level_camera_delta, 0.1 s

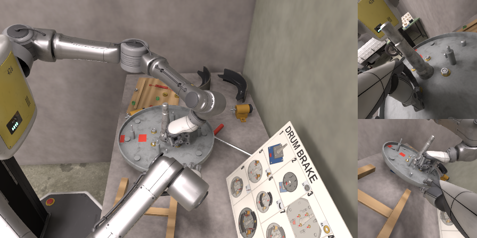R 23 725 469, 0 100 1, 12 -1 99, 39, tips 31 105 101, 29 155 105, 5 166 110, -19 156 105. L -1 724 694, 1 100 0, 100 -1 6, 4, tips 17 -36 121, 19 -65 121, 7 -48 68, -11 -47 60. Base. Camera 804, 0 65 76, 100 0 0

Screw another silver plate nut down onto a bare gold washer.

R501502500499500500499t500500500i500500500m501497503r500500501 L500498499500502500501t500501500i500499500m500500500r500500500 B500500500
